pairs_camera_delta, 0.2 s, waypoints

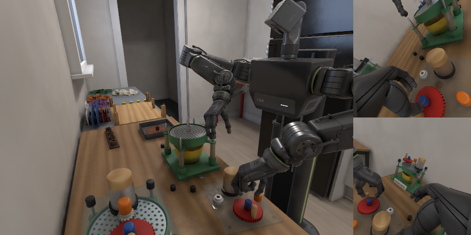R 150 53 667, 20 98 -2, -80 15 -59, 72, tips 13 -3 104, 20 82 105, 5 82 106, -9 34 55, -18 33 50. L 202 207 549, 4 94 34, 96 6 -28, 30, tips 12 -18 104, 20 -61 105, 5 -61 105, -8 -34 55, -18 -33 50. Base. Camera 480, -5 -94 -34

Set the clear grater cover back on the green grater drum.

R: position x=+17 y=+62 z=+2 rotation rx=-7.1 ry=+8.5 rz=-1.8 grip=-1 thumb thumb_x=+0 thumb_y=+0 thumb_z=+0 index index_x=+0 index_y=+0 index_z=+0 middle middle_x=+0 middle_y=+0 middle_z=+0 ring ring_x=+0 ring_y=+0 ring_z=+0 little little_x=+1 little_y=+0 little_z=-1 | L: position x=+0 y=+0 z=+0 grip=+1 thumb thumb_x=+0 thumb_y=+1 thumb_z=+0 index index_x=+0 index_y=+0 index_z=+0 middle middle_x=+0 middle_y=+0 middle_z=+0 ring ring_x=+0 ring_y=+0 ring_z=-1 little little_x=+0 little_y=+0 little_z=+0 | base forward=+0 left=+0 turn_left=+0.0
